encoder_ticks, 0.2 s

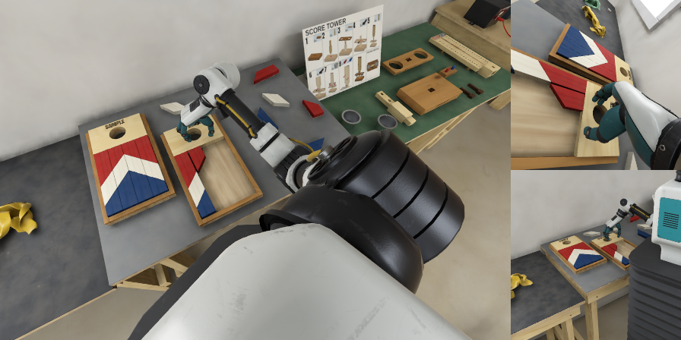R joints 19 24 95 53 -88 -46, 489 -281 68, -1 0 -100, 59 80 0, 55, tips 15 12 124, 23 81 125, 6 82 125, -10 40 66, -22 39 59. Torso joints 422. Base. Head -48 60. Camera 38 -52 667, 33 -37 -87, -74 -67 0
2263,2323,3127,2652,1044,1525,55,15,12,124,23,81,125,6,82,125,-10,40,66,-22,39,59,422,0,0,2048,1502,2731

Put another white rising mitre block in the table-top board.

2291,2350,3055,2583,1149,1659,55,15,11,124,23,82,125,6,82,125,-10,41,65,-21,39,59,422,0,0,2048,1502,2731
